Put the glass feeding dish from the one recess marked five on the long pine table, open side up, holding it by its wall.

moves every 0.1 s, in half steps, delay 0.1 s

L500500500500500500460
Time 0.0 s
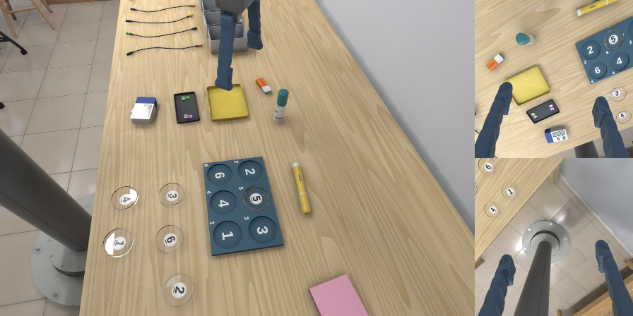C555 R400569279500600500455500411124e330509233 L504587365500600500455500411124e461510436

L502508487500500500460
L505518467500500500460
L511532440
L514544418
L517556403498500499474
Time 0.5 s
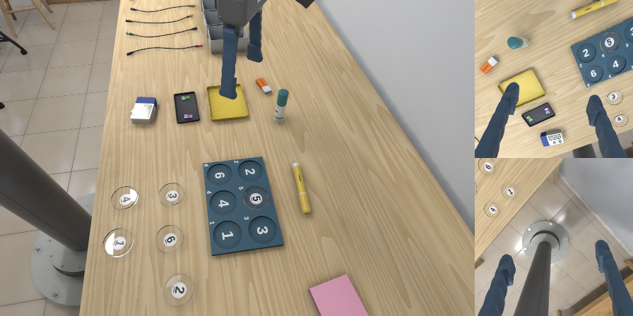C555 R400569279500600500455500411124e331509233 L505590359500600501455501410092e463507431

L517562396
L518566394
L517568396
L517570399
L516572400
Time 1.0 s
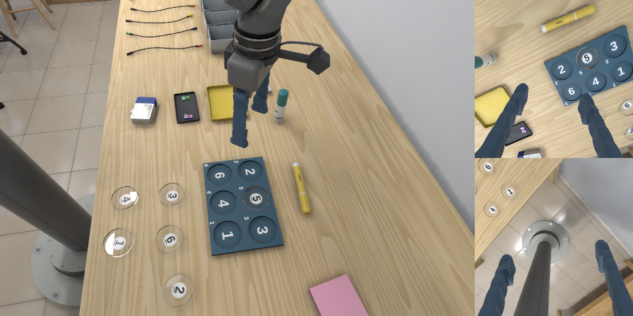C555 R400569279500600500455500411124e331509233 L508603338500600501455501411080e471504406

L516574407
L515576416
L511570433
L508562448
L508544467
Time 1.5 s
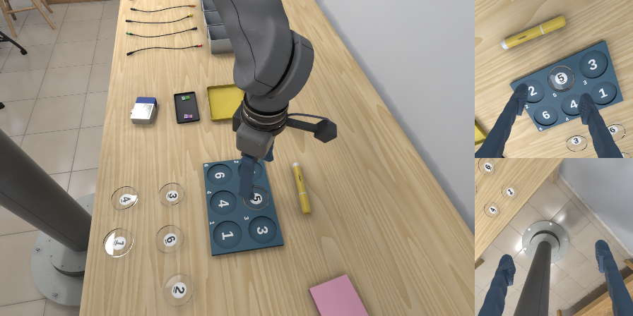C555 R400569279500600500455500411124e330509233 L511620319499600501455500411080e475513381

hold
hold
hold
hold
L500520500e498502484
L500540500e493498464
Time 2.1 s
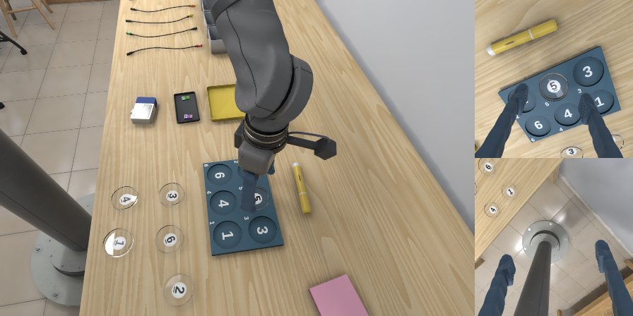C555 R400569279500600500455500411124e330509233 L512623317500600500455500411080e475515378

L500550500e488494449
L500544500e486490445
L502532501e486490452
L502520501e488492463
Le493494478
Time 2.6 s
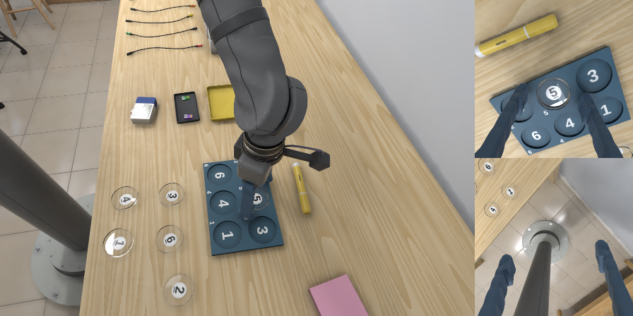C555 R400569279500600500455500411124e330509233 L512632317500600500455500411080e473514368

L500504500
hold
L500502500500500500470
hold
L500500500
hold
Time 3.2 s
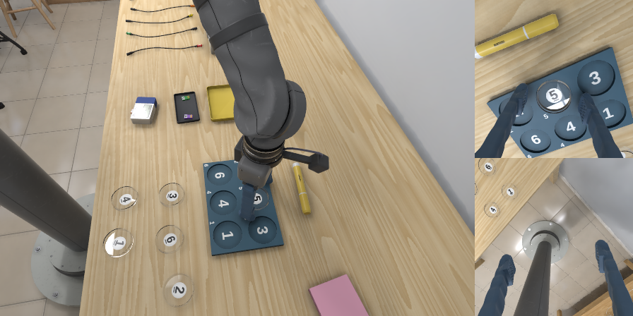C555 R400569279500600500455500411124e330509233 L512633317500600500455500410080e472513367

hold
hold
hold
hold
L500490500500500500495
L498478503e502490516
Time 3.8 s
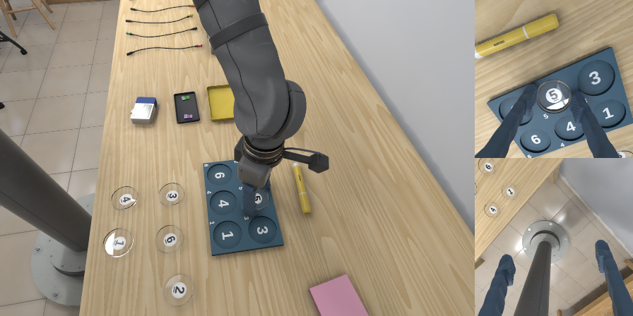C555 R400569279500600500455500411124e330509233 L512633317500600500455500410054e472513367

L487468516e503478536
L472466532e504470558
L452468554e506468588
L435474572e504468606
L426484585
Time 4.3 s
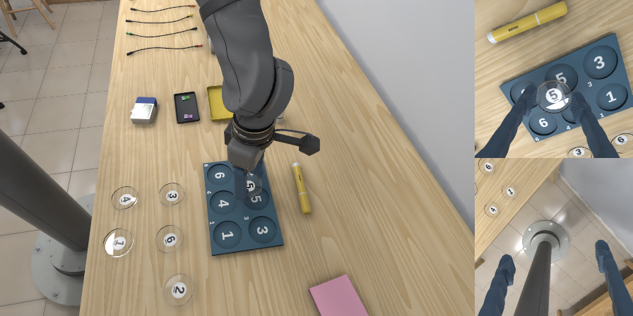C555 R400569279500600500455500411124e330509233 L507626323501600500455500410054e473508375

L420492591
L417498591
L416502593
L420508591
L424514584
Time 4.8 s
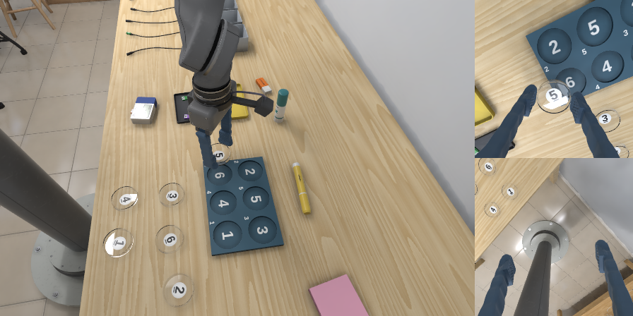C555 R400569279500600500455500411124e330509233 L489625344501600499455500410054e470499399

L437522569
L453528553
L472522532
hold
hold
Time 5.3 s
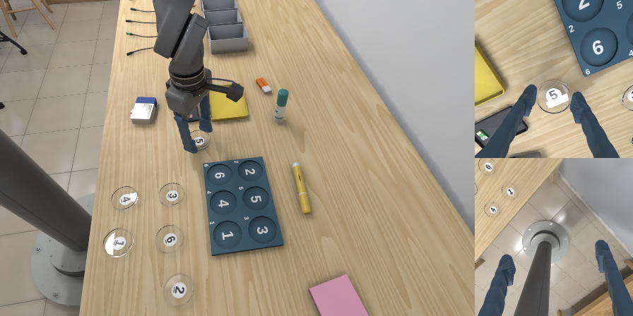C555 R400569279500600500455500411124e330509233 L479630354500600500455500410054e468498404

hold
hold
L502512501
L502522501
L500526500
L500520500
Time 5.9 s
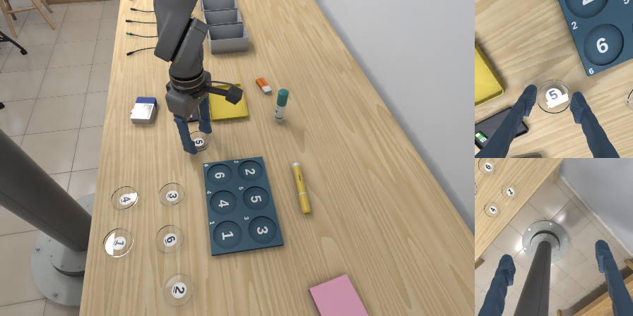C555 R400569279500600500455500411124e330509233 L479632354500600500455500411054e469499403

L500512500
hold
hold
hold
L500502500500500500526
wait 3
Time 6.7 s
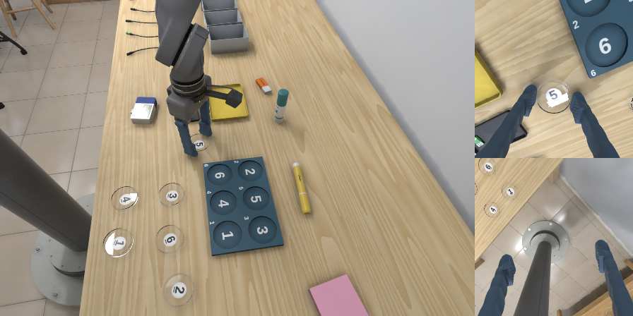C555 R400569279500600500455500411124e330509233 L479634354500600500455500410054e470501402

hold
hold
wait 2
L500488500
L500466500
L500434500
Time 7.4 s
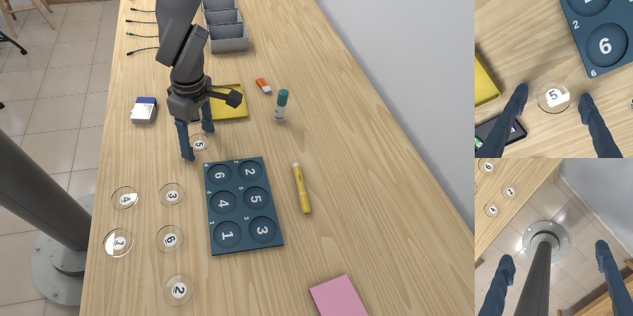C555 R400569279500600500455500411124e330509233 L479633354500600500455500410080e469500403

L500400500
L500386500
L497390501
L499418502
L499452502
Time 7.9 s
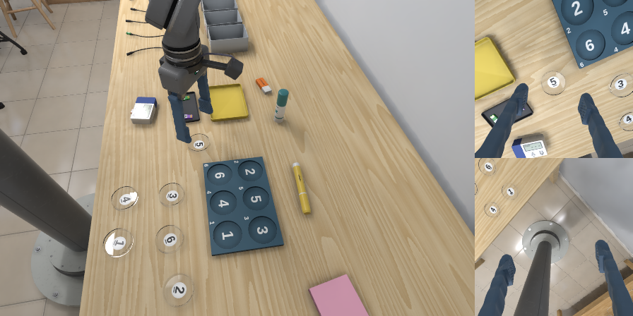C555 R400569279500600500455500411124e330509233 L479613354501600499456500410080e461488412

hold
hold
hold
hold
hold
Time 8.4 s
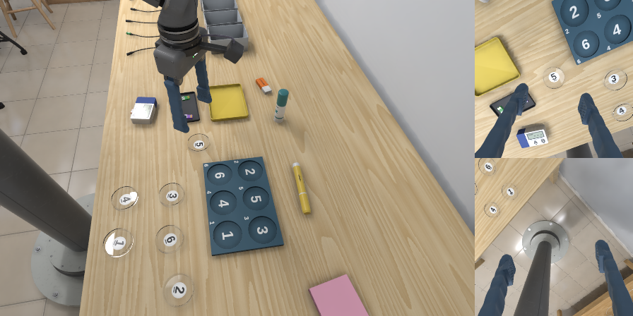C555 R400569279500600500455500411124e330509233 L479609355500600500455500410080e460487413

hold
hold
hold
hold
hold
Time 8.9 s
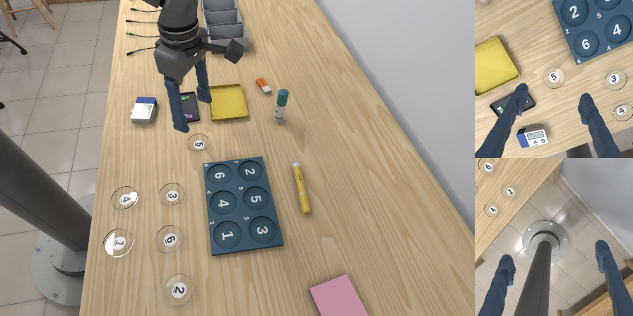C555 R400569279500600500455500411124e330509233 L479609354500600500455500410080e460487413

hold
hold
hold
hold
hold
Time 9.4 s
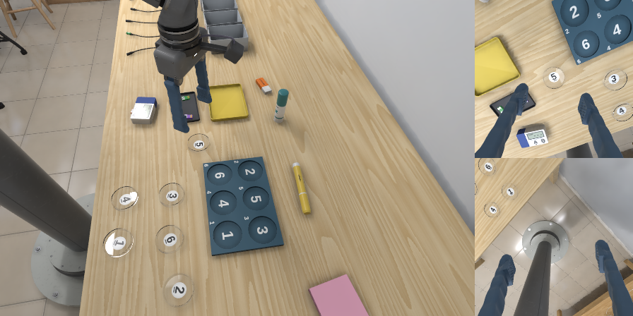C555 R400569279500600500455500411124e330509233 L479609354500600500455500410080e460487413

done
